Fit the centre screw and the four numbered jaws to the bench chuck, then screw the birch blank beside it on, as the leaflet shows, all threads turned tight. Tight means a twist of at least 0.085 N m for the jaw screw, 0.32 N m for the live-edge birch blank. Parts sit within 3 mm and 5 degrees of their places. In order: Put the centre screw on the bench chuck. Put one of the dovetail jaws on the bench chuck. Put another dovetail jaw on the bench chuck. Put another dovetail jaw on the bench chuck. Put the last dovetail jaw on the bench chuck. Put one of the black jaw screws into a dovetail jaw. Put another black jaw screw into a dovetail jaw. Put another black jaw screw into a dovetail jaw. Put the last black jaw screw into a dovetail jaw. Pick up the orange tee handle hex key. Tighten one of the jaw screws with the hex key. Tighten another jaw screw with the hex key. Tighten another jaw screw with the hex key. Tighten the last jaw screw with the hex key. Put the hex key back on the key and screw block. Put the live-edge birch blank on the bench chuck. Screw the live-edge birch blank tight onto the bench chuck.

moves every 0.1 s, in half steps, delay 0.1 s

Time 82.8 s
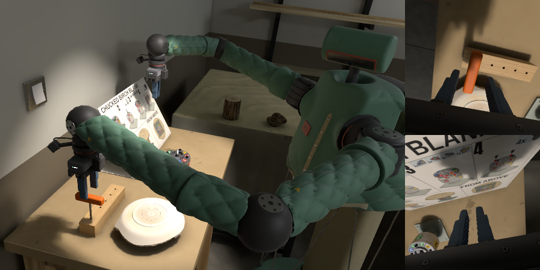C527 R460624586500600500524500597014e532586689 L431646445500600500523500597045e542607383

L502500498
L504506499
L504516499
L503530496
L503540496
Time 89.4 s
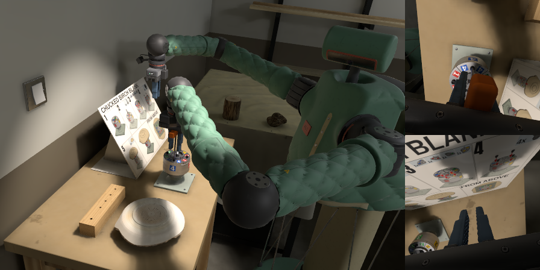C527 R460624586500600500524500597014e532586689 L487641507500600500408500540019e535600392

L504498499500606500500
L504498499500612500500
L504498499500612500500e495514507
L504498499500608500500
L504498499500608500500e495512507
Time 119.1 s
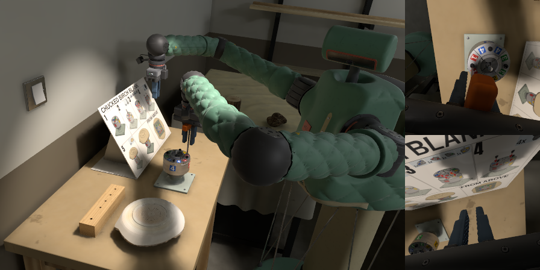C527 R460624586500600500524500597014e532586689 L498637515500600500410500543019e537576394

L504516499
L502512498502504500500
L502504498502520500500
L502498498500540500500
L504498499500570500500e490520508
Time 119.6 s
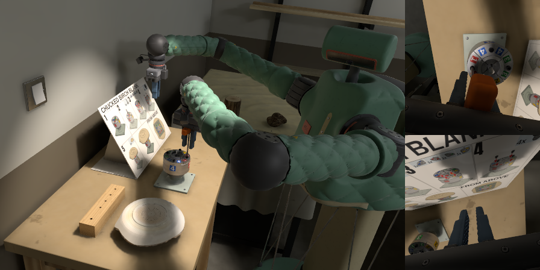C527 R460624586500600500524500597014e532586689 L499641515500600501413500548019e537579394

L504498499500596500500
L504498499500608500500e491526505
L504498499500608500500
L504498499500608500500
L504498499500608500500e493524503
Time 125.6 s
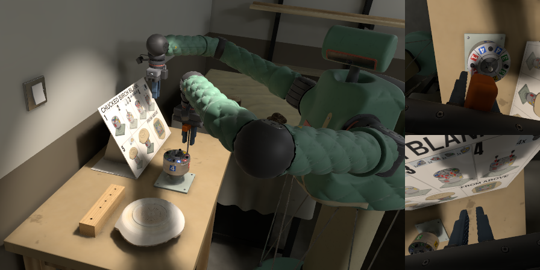C527 R460624586500600500524500597014e532586689 L499638515500600500410500543019e538572395

L502512498500502502500
L502506498500518502500
L502500498500538500500e493514503
L502496498500566500500
L504496499500592500500e492526501
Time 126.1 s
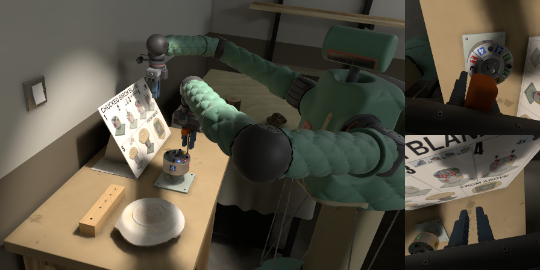C527 R460624586500600500524500597014e532586689 L498642515500600500416500555019e537574395

L504496499500606500500
L504496499500608500500e492530501
L504496499500608500500
L504496499500610500500e491528503
L504496499500608498500
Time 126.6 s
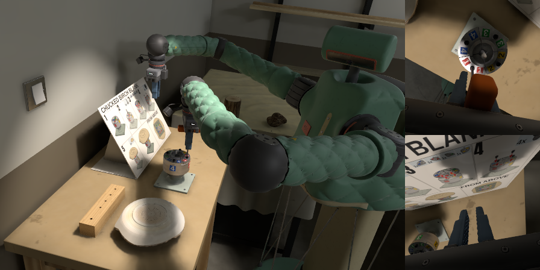C527 R460624586500600500524500597014e532586689 L499642515499600500498500600019e536580394

L502496498500608498500e491526505
L505496497500608500500
L505496497500608500500
L503496496500606500500e493524505
L502496498498608500500
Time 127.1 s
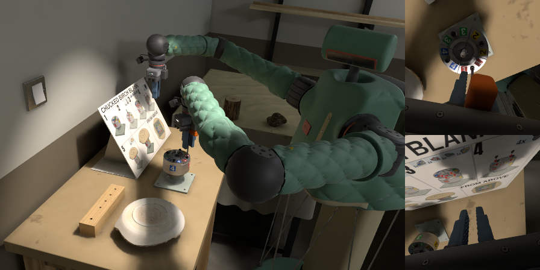C527 R460624586500600500525500597014e532586689 L499642515500600501585500552019e535586393

L502496498498610502500e490522508
L502496498500610500500
L503496496500610500500e496520501
L503496496500608500500
L502496498500608502500
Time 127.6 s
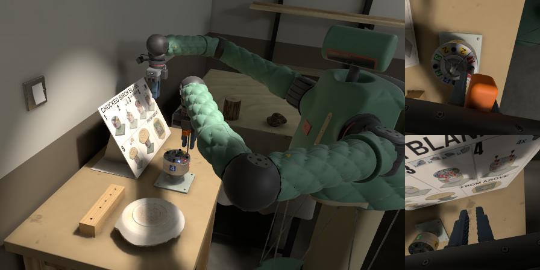C527 R460624586500600500524500597014e532586689 L499642515500600500588500453019e535591393

L502496498500608502500e492520509
L502496498500610500500
L502496498500608500500e495516503
L502496498500610502500
L502496498500610502500
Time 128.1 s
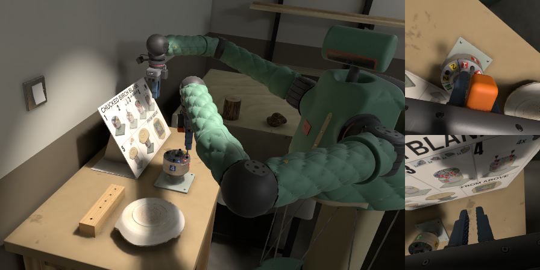C527 R460624586500600500524500597014e532586689 L499642514500600500505500400019e534595394

L502496498500608500500e495514505
L502496498500608500500
L502496498500608500500
L502492498500568500500
L502486498500512500500
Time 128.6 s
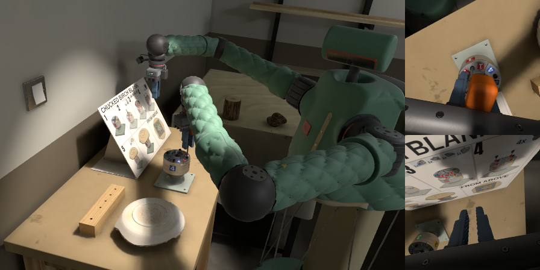C527 R460624586500600500524500597014e532586689 L498642515500600500417500445019e534598394

L502482498500458500500e497490506
L502482498500418502500e500480502
L504488499500400502500e500484502
L502490498500396500500e497492506
L502490498500396500500e497490506
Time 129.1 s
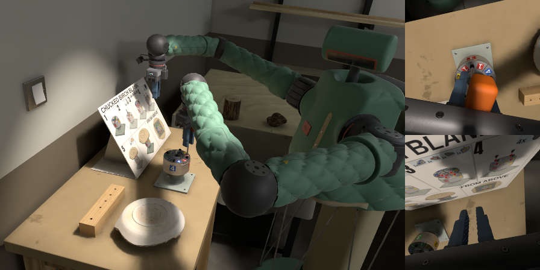C527 R460624586500600500524500597014e532586689 L499639514500600500448500415019e534595394

L502492498500394500500e500486502
L502494498500394500500e500490502
L504494499502394500500
L504494499500394500500e500490500
L502496498500394500500
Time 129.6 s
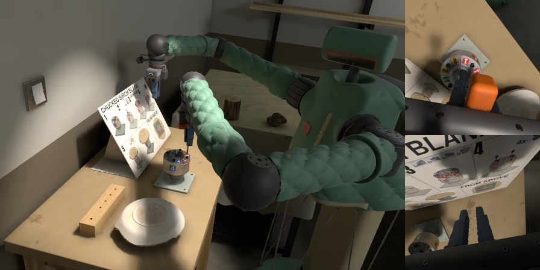C527 R460624586500600500524500597014e532586689 L499638514500600500543500410019e535590394

L502498498500394500500e499486504
L504498499500392500500
L504496499500392500500
L502498498500390500500e499486504
L502496498500388500500
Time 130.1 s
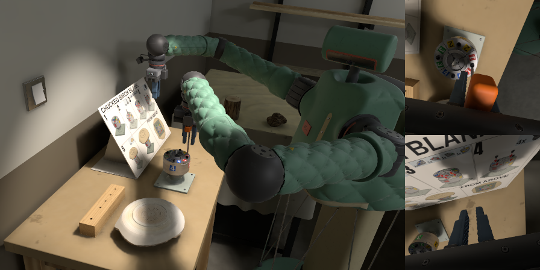C527 R460624586500600500524500597014e532586689 L499638514500600500599500489019e535585394

L502494498500388500500
L504498501502392500500e499486506
L502498500502390500500
L502496498500392500500e501480504
L502496498500390500500
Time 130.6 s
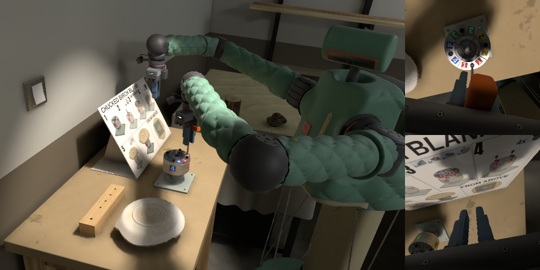C527 R460624586500600500524500597014e532586689 L499638515500600500558500582019e537579394

L502496498500388500500
L502496498500392500500e499484508
L502496498500390500500
L502496498502390500500e500480510
L502498498502392500500
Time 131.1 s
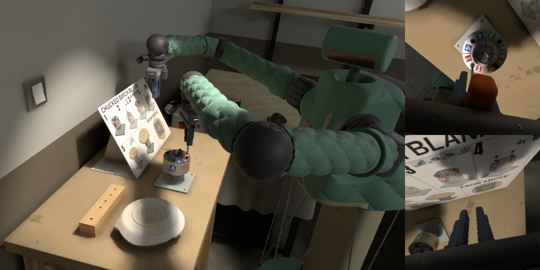C527 R460624586500600500524500597014e532586689 L499638515500600500457500590019e538572395

L502496498500396500500e500478510
L502496498500434500500
hold
hold
L502498498500500500500
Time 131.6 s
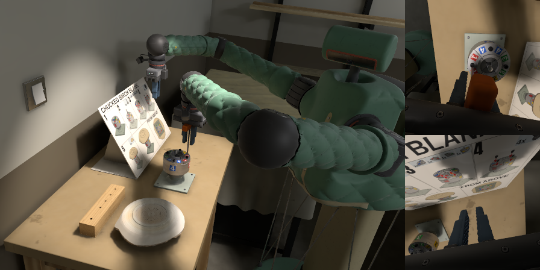C527 R460624586500600500524500597014e532586689 L498638515500600500409500542019e539567396

hold
L504498499
L504506499500498500500
L502514498
L502514498
L502512498500504502500
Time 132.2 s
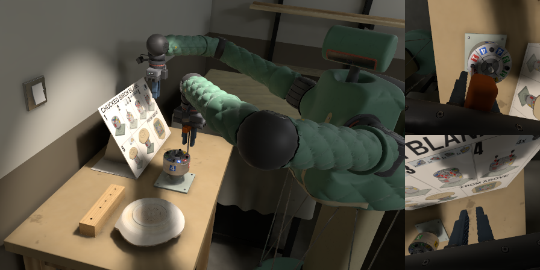C527 R460624586500600500524500597014e532586689 L499640515500600500409500541019e539568396

L502506498500520502500
L504500499500540500500
L504496499500570500500e492524501
L504496499500596500500
L504496499500604500500e490532500
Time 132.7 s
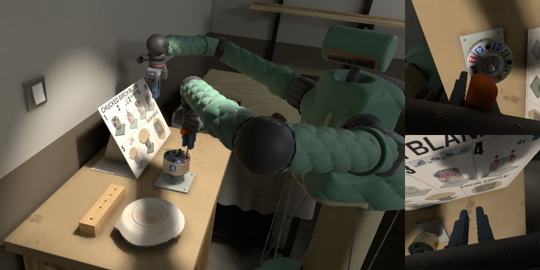C527 R460624586500600500524500597014e532586689 L499642515499600500426500568019e538571396

L504496499500610500500
L504496499500612498500e489532502
L504496499500610498500
L504496499500608500500e491526503
L505496497500608500500
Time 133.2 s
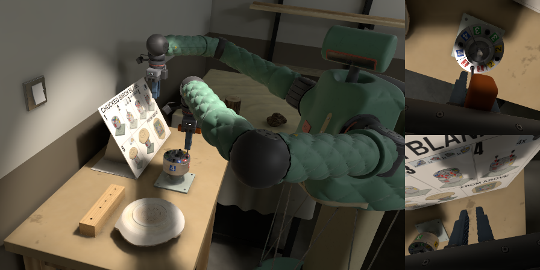C527 R460624586500600500524500597014e532586689 L499642515500600500520500598019e537578394

L505496497500608500500
L503496496498608500500e491526503
L502496498498608500500
L502496498498608500500e491524505
L503496496500610500500
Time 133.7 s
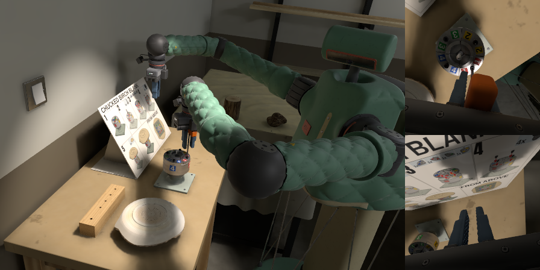C527 R460624586500600500525500597014e532586689 L499642515500600500595500532019e536584394

L503496496500608500500e493524505
L503496496500608500500
L502496498498610502500e490520508
L502496498498602502500
L502496498500574500500
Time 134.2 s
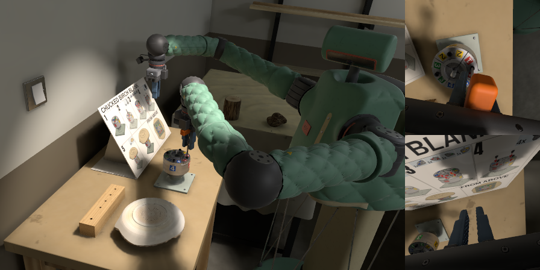C527 R460624586500600500524500597014e532586689 L499642515500600500575500433019e535589393

L503496496500548500500
L503496496500524500500
hold
hold
L502490498500486500500e497492508
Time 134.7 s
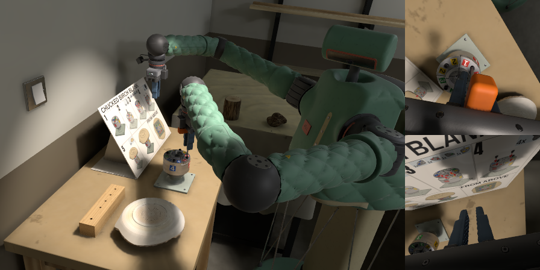C527 R460624586500600500524500597014e532586689 L499642514500600501543500410019e535591393

L504482499500466500500
L504472499498436500500
L504474501498412500500e499476506
L502482502500402500500e499478508
L500492502500398500500e497488508
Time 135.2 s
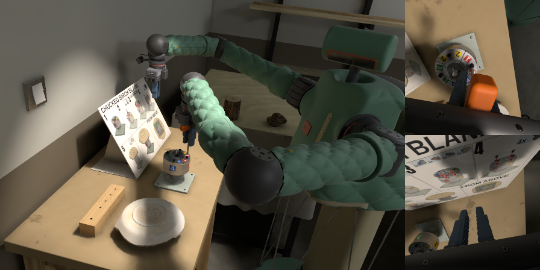C527 R460624586500600500524500597014e532586689 L499638514500600500578500438019e535586394

L497496504500398500500e494488513
L497496508500396500500
L496498511500394500500e491486519
L496498513500396500500e490484521
L493496515500394502500e490482523
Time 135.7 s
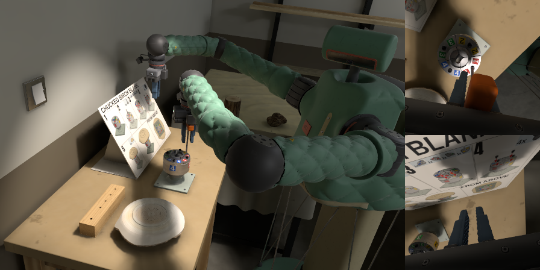C527 R460624586500600500524500597014e532586689 L497637517501600500595500531019e535580396

L491496517502396502500e490484525
L491496517502396500500e490484525
L491496517500396500500e487484526
L493496517500396500500e490480525
L493496515502396500500e492480525
